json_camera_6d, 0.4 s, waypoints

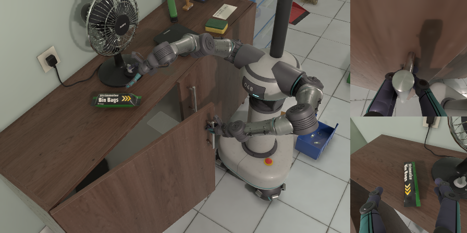R -163 -144 1199, -74 39 55, 7 -76 65, 81, tips 0 -47 96, 8 45 97, -8 45 97. L 134 42 1334, -60 -7 80, 66 -61 44, 0, tips 0 -13 88, 8 8 91, -8 8 94. Camera 1728, -10 -65 -75
{"right": {"position": [-0.163, -0.144, 1.199], "rotation": [-0.672, -0.516, -0.531, 0.074, -0.760, 0.646], "gripper": 0.081, "thumb": [0.000, -0.047, 0.096], "index": [0.008, 0.045, 0.097], "middle": [-0.008, 0.045, 0.097]}, "left": {"position": [0.134, 0.042, 1.334], "rotation": [-0.454, -0.791, -0.409, 0.663, -0.607, 0.439], "gripper": 0.000, "thumb": [0.000, -0.013, 0.088], "index": [0.008, 0.008, 0.091], "middle": [-0.008, 0.008, 0.094]}}

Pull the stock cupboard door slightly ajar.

{"right": {"position": [-0.163, -0.144, 1.199], "rotation": [-0.672, -0.516, -0.531, 0.073, -0.760, 0.646], "gripper": 0.081, "thumb": [0.000, -0.046, 0.096], "index": [0.008, 0.045, 0.097], "middle": [-0.008, 0.046, 0.097]}, "left": {"position": [0.141, 0.048, 1.328], "rotation": [-0.455, -0.791, -0.410, 0.660, -0.608, 0.441], "gripper": 0.067, "thumb": [0.000, 0.042, 0.097], "index": [0.008, -0.038, 0.098], "middle": [-0.008, -0.040, 0.097]}}
